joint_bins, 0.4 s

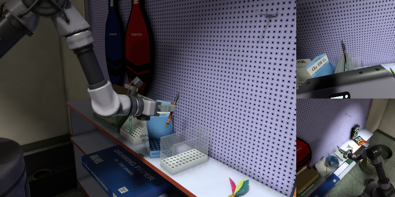R joints 17 39 122 0 -69 19, 646 -114 217, 97 -1 -24, 2 -99 10, 7. Torso joints 63. Camera 100 -716 483, 57 77 -27, 80 -59 0

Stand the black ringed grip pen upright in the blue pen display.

133 178 118 148 21 182 0 128
